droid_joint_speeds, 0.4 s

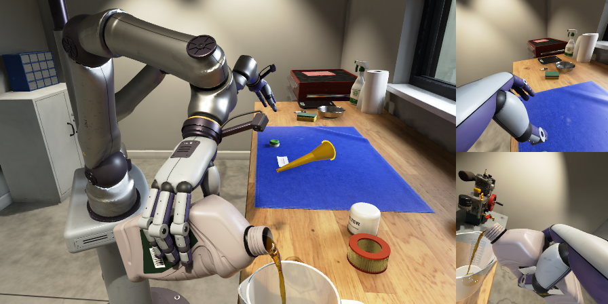R joints 54 1 88 115 -71 -74, 143 -713 192, -5 -28 -96, -75 -63 22, 62, tips 18 14 137, 26 92 138, 5 92 138, -16 93 134. L joints -32 52 72 -73 66 140, 704 41 166, 48 -13 -87, -39 -92 -8, 75, tips 16 -6 137, 27 -97 138, 5 -97 138, -16 -97 134. Camera 62 -1054 470, 34 86 -38, 93 -38 -3

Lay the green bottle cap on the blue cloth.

[-0.02, 0.08, -0.15, 0.02, -0.17, -0.21, 0.55, 0.000, 0.000, 0.000, 0.000, 0.000, 0.000, 0.000, 0.000, 0.000, 0.000, 0.000, 0.000, 0.00, 0.00, 0.00, 0.00, 0.00, 0.00, 0.28, 0.000, 0.000, 0.000, 0.000, 0.000, 0.000, 0.000, 0.000, 0.000, 0.000, 0.000, 0.000]
